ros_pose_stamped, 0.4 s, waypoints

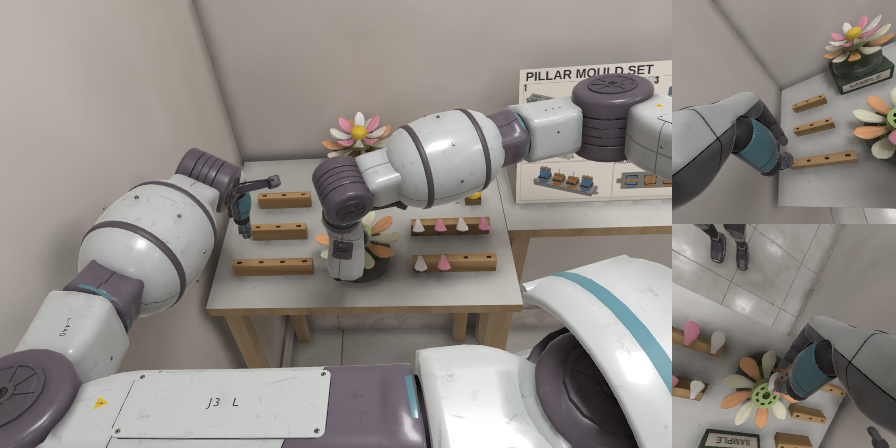R 592 284 114, 70 -21 -68, -58 40 -71, 6, tips 21 39 153, 23 77 155, 9 54 92. L 683 480 170, 0 0 -100, -100 0 0, 5, tips 21 -40 153, 24 -76 155, 8 -55 93. Base. Camera -100 410 928, 68 -10 -72, -25 -96 -11
right_pose: {position: {x: 0.5918, y: 0.2843, z: 0.1140}, orientation: {x: -0.463, y: 0.792, z: -0.292, w: 0.270}}
right_gripper: {position: 0.0059}
right_thumb: {thumb_x: 0.0214, thumb_y: 0.0390, thumb_z: 0.1531}
right_index: {index_x: 0.0235, index_y: 0.0768, index_z: 0.1551}
right_middle: {middle_x: 0.0088, middle_y: 0.0537, middle_z: 0.0920}
left_pose: {position: {x: 0.6831, y: 0.4802, z: 0.1703}, orientation: {x: 0.707, y: -0.708, z: 0.001, w: 0.002}}
left_gripper: {position: 0.0054}
left_thumb: {thumb_x: 0.0212, thumb_y: -0.0395, thumb_z: 0.1531}
left_index: {index_x: 0.0236, index_y: -0.0762, index_z: 0.1548}
left_middle: {middle_x: 0.0083, middle_y: -0.0546, middle_z: 0.0931}
base: {forward: 0.0000, left: 0.0000, turn_left: 0.000}

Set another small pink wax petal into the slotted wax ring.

right_pose: {position: {x: 0.5079, y: 0.1582, z: 0.1154}, orientation: {x: -0.461, y: 0.776, z: -0.318, w: 0.290}}
right_gripper: {position: 0.0055}
right_thumb: {thumb_x: 0.0214, thumb_y: 0.0393, thumb_z: 0.1531}
right_index: {index_x: 0.0236, index_y: 0.0770, index_z: 0.1552}
right_middle: {middle_x: 0.0088, middle_y: 0.0543, middle_z: 0.0926}
left_pose: {position: {x: 0.6829, y: 0.4802, z: 0.1703}, orientation: {x: 0.707, y: -0.708, z: 0.001, w: 0.002}}
left_gripper: {position: 0.0049}
left_thumb: {thumb_x: 0.0211, thumb_y: -0.0396, thumb_z: 0.1531}
left_index: {index_x: 0.0242, index_y: -0.0754, index_z: 0.1549}
left_middle: {middle_x: 0.0080, middle_y: -0.0538, middle_z: 0.0925}
base: {forward: 0.0001, left: -0.0001, turn_left: 0.000}
